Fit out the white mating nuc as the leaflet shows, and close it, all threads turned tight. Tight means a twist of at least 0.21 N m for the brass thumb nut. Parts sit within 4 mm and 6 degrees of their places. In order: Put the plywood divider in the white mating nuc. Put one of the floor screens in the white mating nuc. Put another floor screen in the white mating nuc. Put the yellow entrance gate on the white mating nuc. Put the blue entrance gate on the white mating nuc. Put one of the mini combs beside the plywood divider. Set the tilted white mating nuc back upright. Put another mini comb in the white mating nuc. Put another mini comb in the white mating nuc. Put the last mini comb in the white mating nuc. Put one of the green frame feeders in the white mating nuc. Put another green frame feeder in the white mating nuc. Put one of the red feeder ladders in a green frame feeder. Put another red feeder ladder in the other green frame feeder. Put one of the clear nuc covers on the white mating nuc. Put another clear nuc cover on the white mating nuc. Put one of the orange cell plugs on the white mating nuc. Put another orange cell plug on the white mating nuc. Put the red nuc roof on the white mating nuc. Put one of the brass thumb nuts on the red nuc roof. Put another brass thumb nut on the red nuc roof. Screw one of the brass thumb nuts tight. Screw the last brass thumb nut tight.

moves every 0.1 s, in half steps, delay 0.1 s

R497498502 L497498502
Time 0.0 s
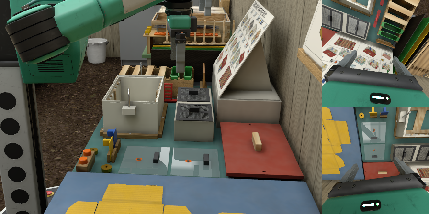C522 R513570504500600500490500600110e443539448 L540556627500600500492500600110e491513706

B495500496
B482502487
B466504475
B454505466
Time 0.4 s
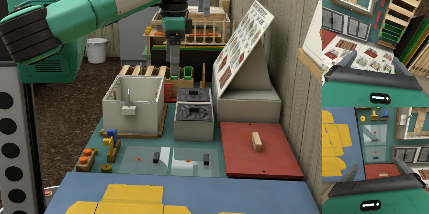C522 R503571500500600500494500600110e430540447 L535557622499600500495500600110e488513703

B448505462
B449505463
L507504503 B458505469
B474503480
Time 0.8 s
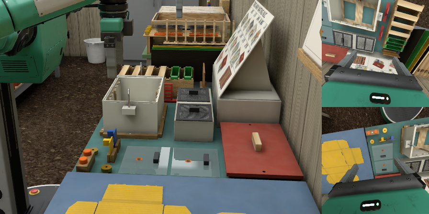C522 R468570490501600500505500600110e393539445 L513555608500600501506499600110e477513693

R509500504 B490501492
hold
hold
hold
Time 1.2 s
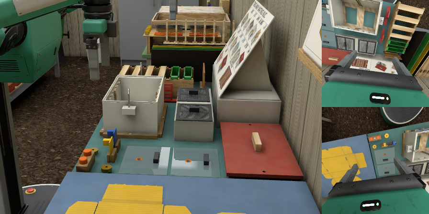C522 R467571490500600500506500600110e388539445 L513557607499600501507500600110e476514692

hold
hold
hold
hold
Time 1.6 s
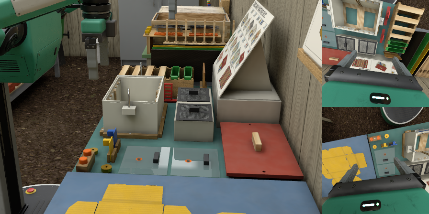C522 R465570490500600500506500600110e388539445 L512556607500600500507500600110e476513692

hold
hold
L503510512500494500460
L516526526500484500460
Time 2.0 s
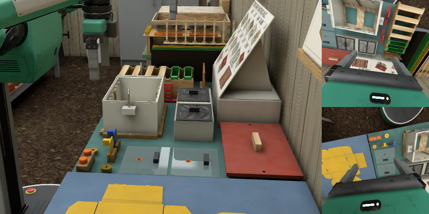C522 R466570490500600500506500600110e388539445 L512557607500600501506499600109e476514693

L532550546500464500460
L545566562499446498460
L545572566499434498467
L544570565500426500500e497524534
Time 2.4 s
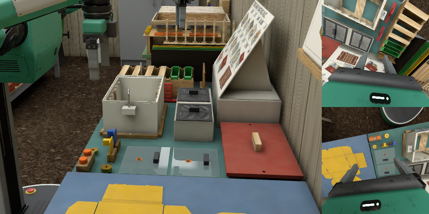C522 R466570490500600500506500600110e388539445 L521570618500600500471500596036e476520700

L542566561500424500500
L541564559500424500500
L541566559499424498500
L543566563501422497500
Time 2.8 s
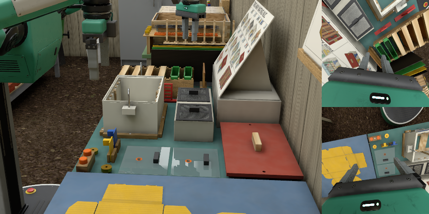C522 R466570490500600500506500600110e388540445 L530584631500600500424500565036e475525707

L544570565502424499500e502526515
L547574565500428500500e503526512
L545576562499438498500e504534514
L538572554499454498500
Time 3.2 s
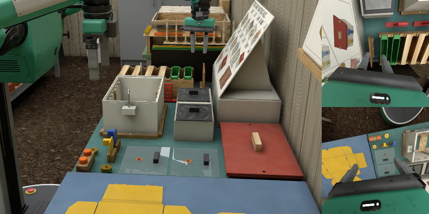C522 R466570490500600500506500600110e388540445 L540600644500600500402500518036e476531710

L523550535500476500500
L510528517502492499500
L500510504
L497502502499500498500
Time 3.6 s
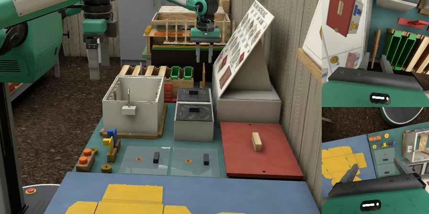C522 R466570490500600500506500600110e388540445 L544608648500600501400500507036e477535711

hold
hold
hold
hold
L498496501
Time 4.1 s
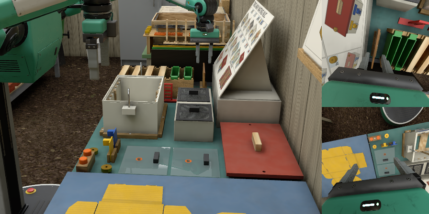C522 R466570490500600500506500600110e388540445 L544608648500600500400500507036e476535712

L497496502
L497496502
hold
hold
hold
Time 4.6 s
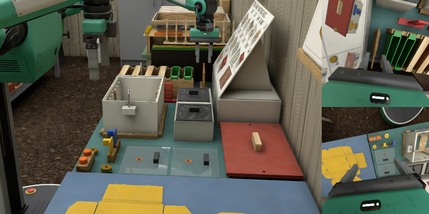C522 R466570490500600500506500600110e388540445 L543608648500600500400500507036e476535712

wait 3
L500510500
L501524497
L501540497
L500546500
L499538503
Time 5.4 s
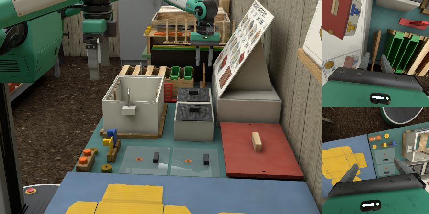C522 R466570490500600500506500600110e388540445 L544614648500600500400500507036e478539711

L498522504
L497508502
hold
hold
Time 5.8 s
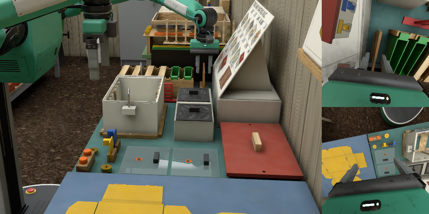C522 R466570490500600500506500600110e388540445 L544618648500600500400500507036e478540711

L498498501500500500464
hold
hold
hold
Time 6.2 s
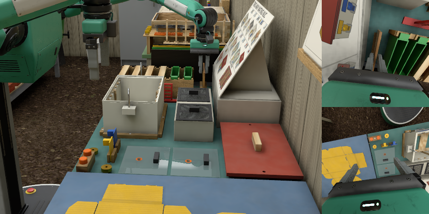C522 R466570490500600500506500600110e388540445 L544618648500600500400500507005e478540711

hold
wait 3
L499480503
L499456503500502500500
L498418501500510500500e492462498
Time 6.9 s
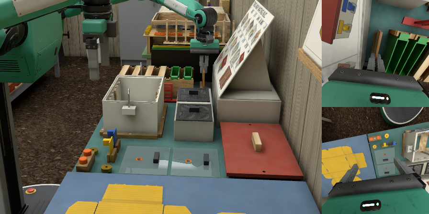C522 R466570490500600500506500600110e388540445 L544616648500600500400500507005e477539711

L496390500500520500500e489450497
L492372495501532497500e487450498
L484378486501540497500e488454496
L460412457501548497500e491460489
